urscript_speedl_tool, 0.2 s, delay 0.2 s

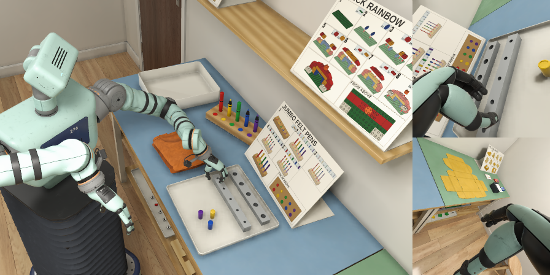R -189 877 640, 0 100 0, 81 0 -58, 81, tips 13 -10 103, 18 89 104, 3 90 105. L 90 1187 1067, 0 100 0, -98 0 19, 32, tips 12 -17 104, 18 -62 106, 3 -61 105. Base. Camera 2064, 3 67 74, 100 -5 0

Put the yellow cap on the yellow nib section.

speedl(in_tool([0.000, 0.000, 0.000, 0.00, 0.00, 0.00]), a=5) # right
rq_move(0) # right
set_thumb([0.000, 0.000, 0.000]) # right
set_index([0.000, 0.000, 0.000]) # right
set_middle([0.000, 0.000, 0.000]) # right
speedl(in_tool([0.178, -0.033, 0.043, 0.00, 0.00, 0.27]), a=5) # left
rq_move(155) # left
set_thumb([0.000, 0.000, 0.000]) # left
set_index([0.000, 0.000, 0.000]) # left
set_middle([0.000, 0.000, 0.000]) # left
set_base([0.000, 0.000, 0.00])
